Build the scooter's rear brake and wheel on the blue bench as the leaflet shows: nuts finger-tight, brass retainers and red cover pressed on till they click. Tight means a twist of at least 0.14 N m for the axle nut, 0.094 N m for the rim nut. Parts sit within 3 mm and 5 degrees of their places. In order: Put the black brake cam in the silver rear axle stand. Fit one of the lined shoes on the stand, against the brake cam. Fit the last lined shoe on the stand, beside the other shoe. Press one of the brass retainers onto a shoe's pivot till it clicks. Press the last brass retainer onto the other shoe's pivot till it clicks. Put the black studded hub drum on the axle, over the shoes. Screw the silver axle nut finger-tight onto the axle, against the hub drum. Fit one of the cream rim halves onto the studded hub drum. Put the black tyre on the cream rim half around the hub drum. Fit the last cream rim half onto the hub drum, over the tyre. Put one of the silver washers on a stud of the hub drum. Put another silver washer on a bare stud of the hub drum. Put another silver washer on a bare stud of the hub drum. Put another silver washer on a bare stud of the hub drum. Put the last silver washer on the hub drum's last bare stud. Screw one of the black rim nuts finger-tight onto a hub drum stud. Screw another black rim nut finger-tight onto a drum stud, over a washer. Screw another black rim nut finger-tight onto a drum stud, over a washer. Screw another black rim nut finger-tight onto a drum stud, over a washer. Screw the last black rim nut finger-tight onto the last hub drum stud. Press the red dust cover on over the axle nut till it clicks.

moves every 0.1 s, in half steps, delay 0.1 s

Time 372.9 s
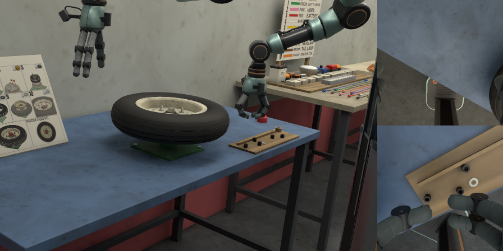C516 R569607670500600500593500538016t500483629i512516630m488516630e634504659 L446550556500600500515500599126t500575645i512426647m488426647e520491528

R564564520500536500500
R557554517500532500500
R541540512502524500500
R524520504502512500500
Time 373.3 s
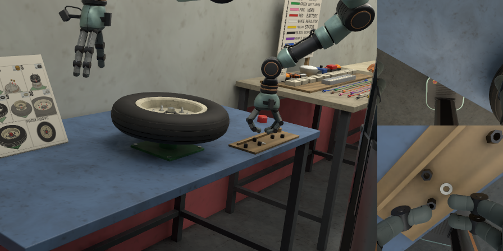C516 R580618674500600500599500516016t500483629i512516630m488516630e635506656 L446550556500600500515500599126t500575645i512426647m488426647e520491528

hold
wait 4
R500498498
hold
hold
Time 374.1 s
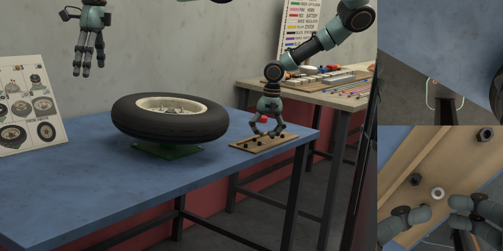C516 R580619674500600500599500515016t500483629i512516630m488516630e635506655 L446550556500600500515500599126t500575645i512426647m488426647e520491528

R500498498
hold
R500500498
R500506500500498500500
R500514504500494500500
R497518506500492500500
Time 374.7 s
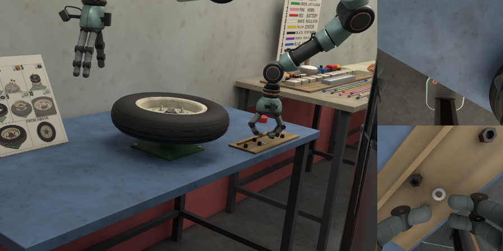C516 R580621674500600500599500516016t500483629i512516630m488516630e634507655 L446550556500600500515500599126t500575645i512426647m488426647e520491528

R497520506500494502500
R500522504500496502500
R502522500500498500500
R502514498
